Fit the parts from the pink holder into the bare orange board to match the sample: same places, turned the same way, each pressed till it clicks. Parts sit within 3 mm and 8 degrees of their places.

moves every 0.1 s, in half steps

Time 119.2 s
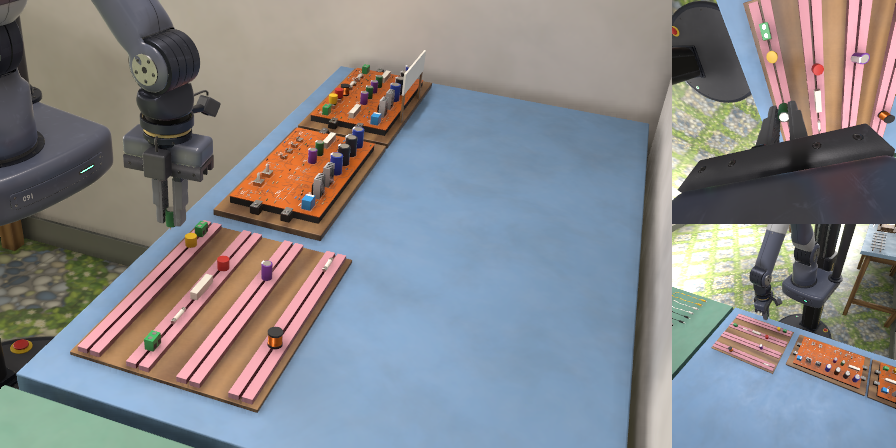C531 R455651501500600499598500478014e410526526

R543498571502428499500
R543500571502414499500
R543500571502404499500
R540498570503402501500
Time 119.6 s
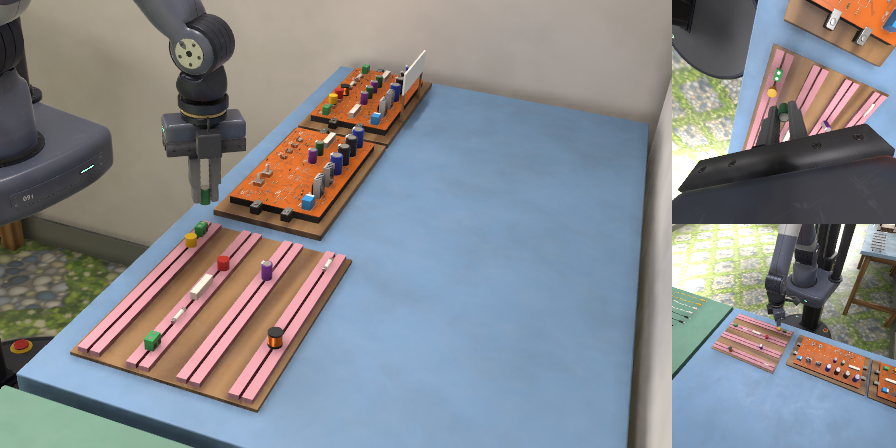C531 R465651517500600500592500540014e414527533

R543498571502400499500
R541500571502402499500
R541500571500402500500
R542500569500402500500
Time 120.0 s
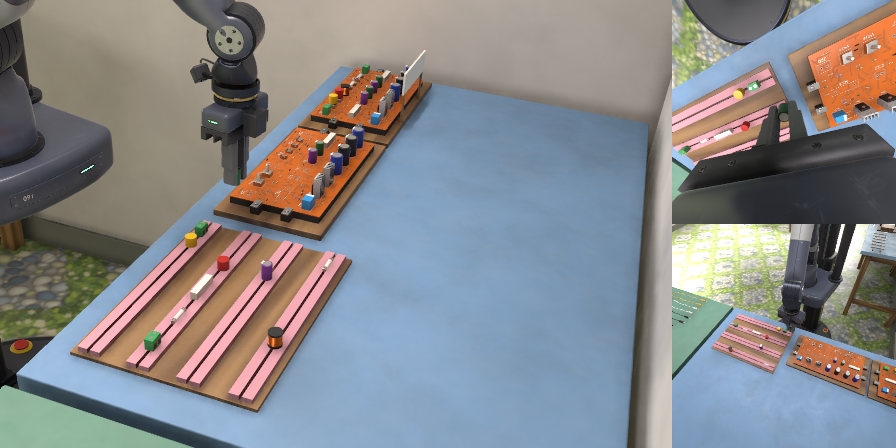C531 R474651533500600500539501592014e420529540

R543500571502400499500
R543498571502400499500
R540498570502402499500
R540500570500404500500
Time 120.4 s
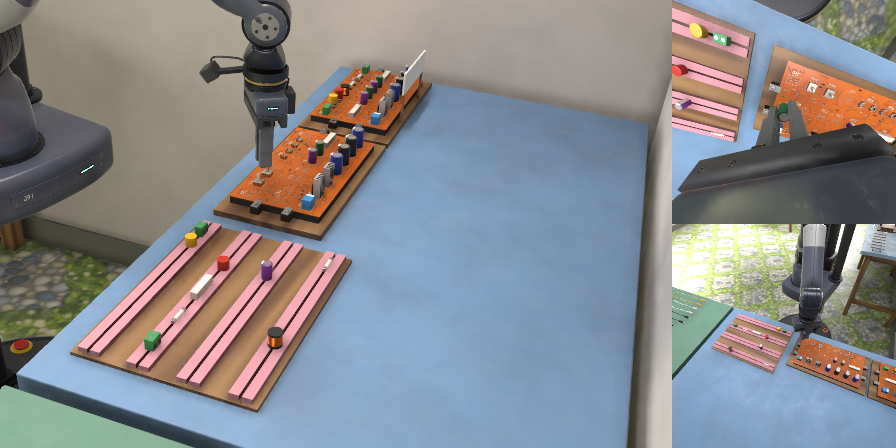C531 R484651549500600500464500593014e425532547

R542500569500404500500
R542498569502408499500
R540502570502424499500
R539506568500442500500
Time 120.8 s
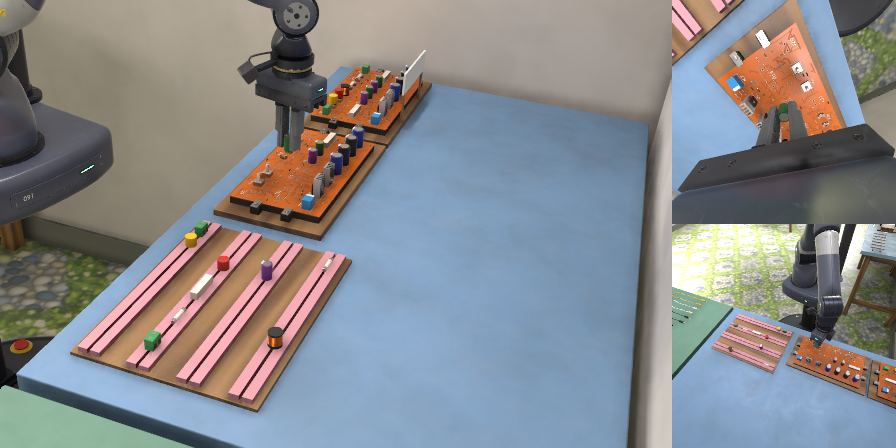C531 R493651564500600500414500551014e431537555

R535520559500464500500
R527534545502482499500
R514542527
R505540511
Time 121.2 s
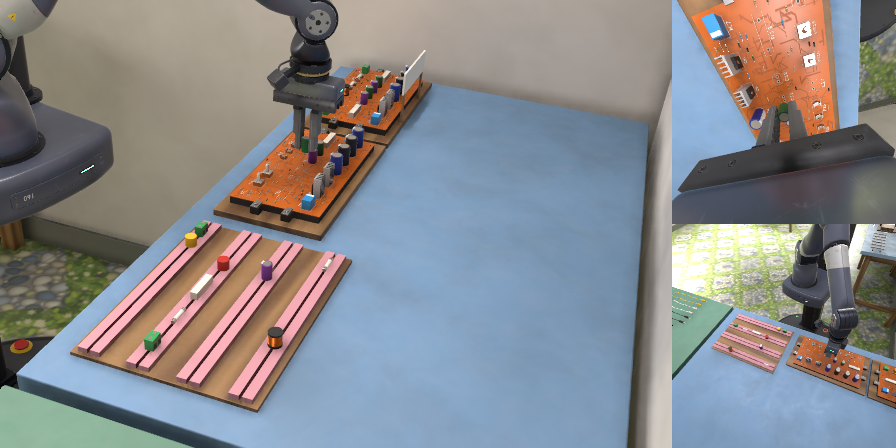C531 R499657574500600500406500534014e438544561

R498528501
R497516499
hold
hold
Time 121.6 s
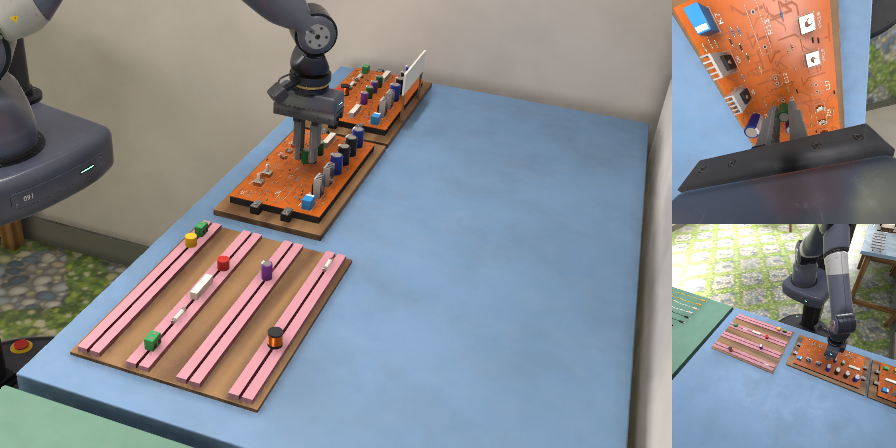C531 R500662575500600500406500535014e440546561

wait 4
R498498496
hold
R497498499
hold
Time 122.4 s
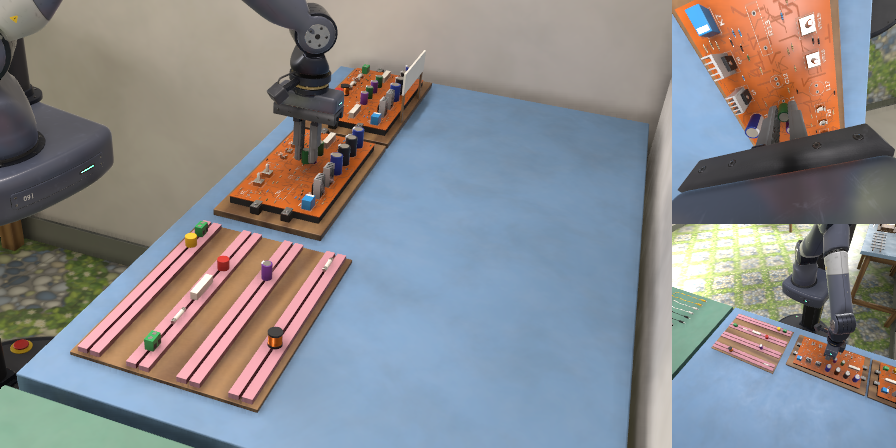C531 R499662575500600500406500535014e440546561

hold
R497502499
R497508499
R497510499
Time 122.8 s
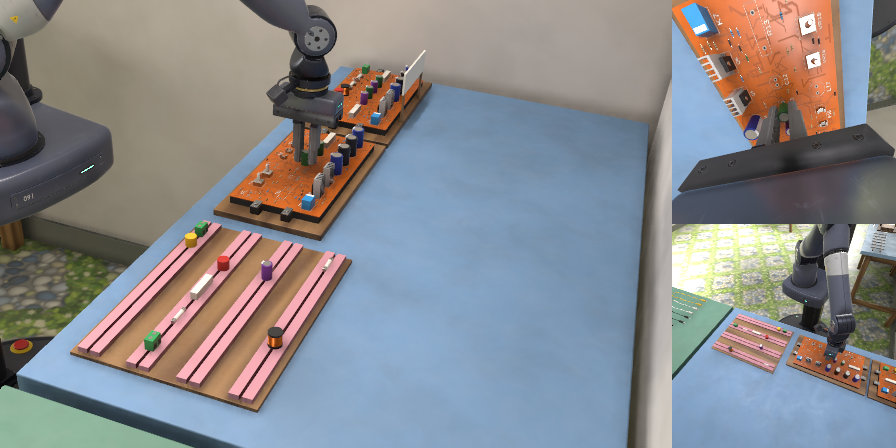C531 R499664575500600500406500535014e440546561

R497508499
R497506499
R499506498
R497510499
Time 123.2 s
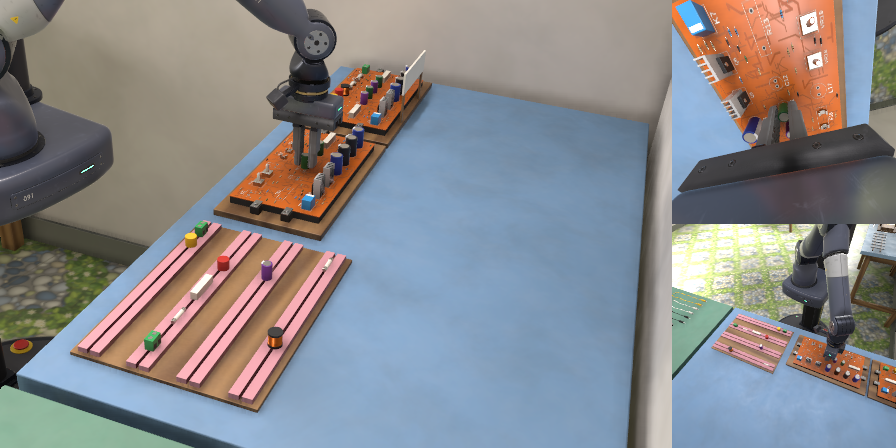C531 R499665575500600500406500535014e441547561

R497512499
R497516499
R497518499
R497518499
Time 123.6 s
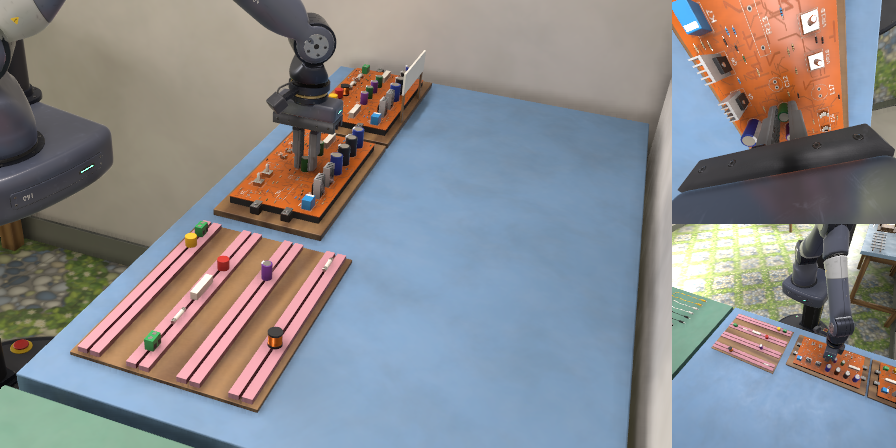C531 R499666575500600500406500535014e442548561

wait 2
R497508499
R497502499
R497498499
R497496499
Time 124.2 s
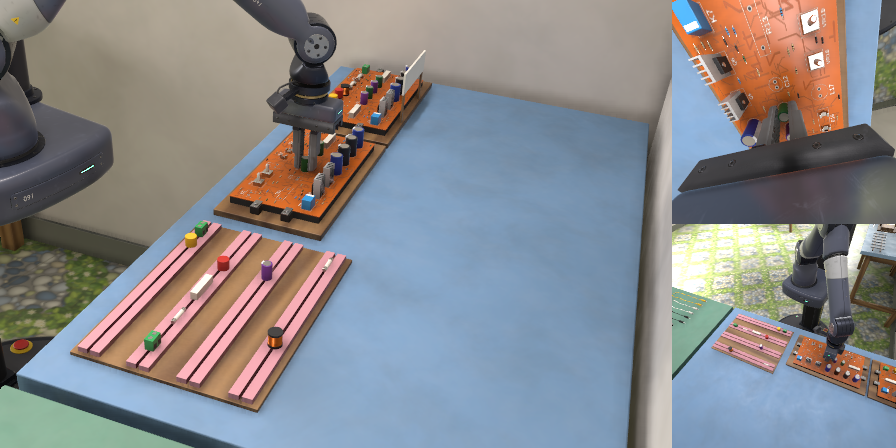C531 R499666575500600500406500535014e442548561

hold
hold
R497496499500498500514
hold
R497496499500500500500
